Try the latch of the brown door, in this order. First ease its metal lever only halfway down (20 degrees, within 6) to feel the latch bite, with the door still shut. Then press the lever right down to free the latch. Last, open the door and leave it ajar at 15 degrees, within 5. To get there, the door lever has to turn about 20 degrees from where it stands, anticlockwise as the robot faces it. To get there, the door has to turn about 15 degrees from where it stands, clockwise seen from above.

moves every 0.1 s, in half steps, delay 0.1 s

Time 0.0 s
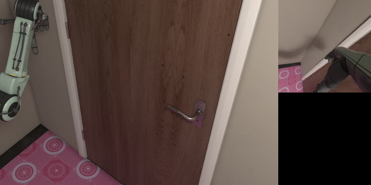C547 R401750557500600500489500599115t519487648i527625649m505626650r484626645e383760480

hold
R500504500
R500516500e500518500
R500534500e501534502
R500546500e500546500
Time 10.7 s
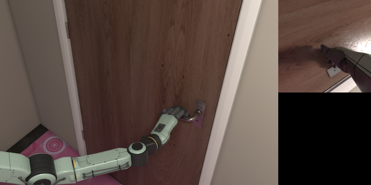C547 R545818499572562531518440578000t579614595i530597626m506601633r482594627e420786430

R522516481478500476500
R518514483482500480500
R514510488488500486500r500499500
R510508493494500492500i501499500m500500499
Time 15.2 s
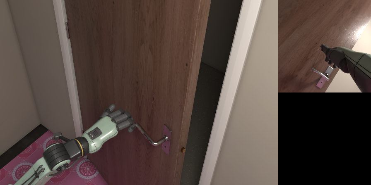C547 R485780467556572540558431542000t579614595i530597626m506601634r483594626e378819414

hold
R499500498
hold
hold
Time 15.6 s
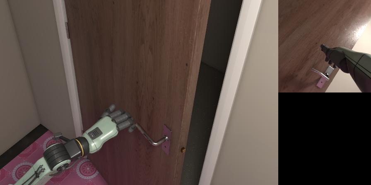C547 R485780467556572540558431542000t579614595i530597626m506601634r483594626e378819414

hold
hold
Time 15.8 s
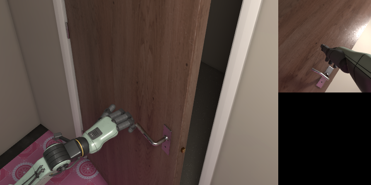C547 R485780467556572540558431542000t579614595i530597626m506601634r483594626e378819414

hold
hold
hold
R500500500
done
